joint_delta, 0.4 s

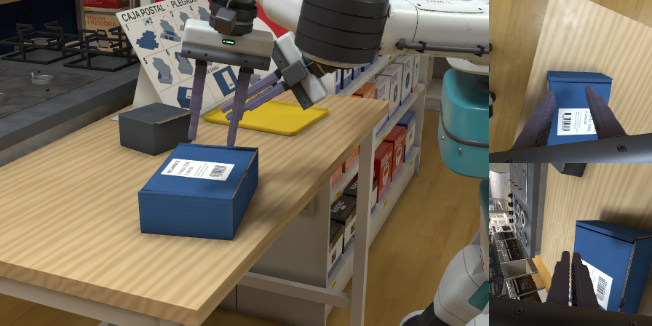R joints 82 18 -95 122 23 -97 15, 504 -4 159, 84 7 -54, -55 7 -83, 5. L joints 100 45 -90 106 90 -90 -15, 489 190 181, 19 -1 -98, 96 24 18, 48. Torso joints 336. Base. Camera 226 1190 533, 19 -91 -36, -98 -21 -1

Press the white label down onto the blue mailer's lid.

R551537630417742512405572 L534549499486532476491552 B500500500
